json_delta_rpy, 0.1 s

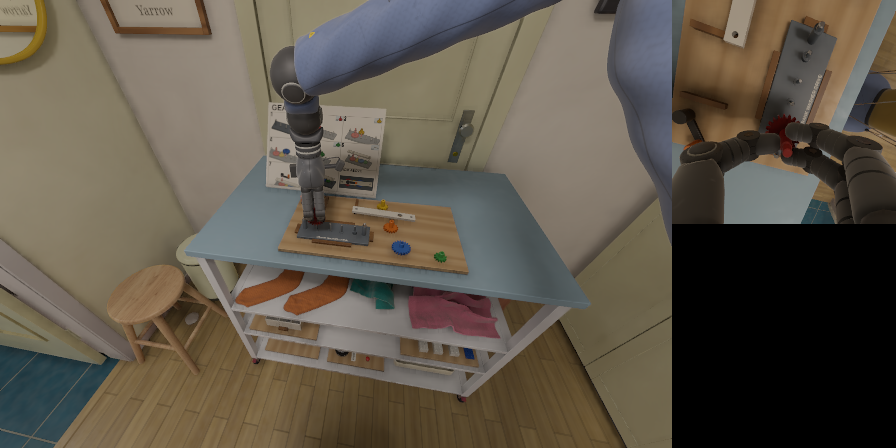R 665 177 80, -4 -4 -100, -96 -28 5, 1, tips 0 -15 158, 15 11 160, -15 7 158. Base. Camera 139 15 525, 74 14 -66, 19 -98 0

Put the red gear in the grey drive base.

{"arm": {"position": {"x": -0.2, "y": 0.4, "z": -2.7}, "grip": 0.00}}
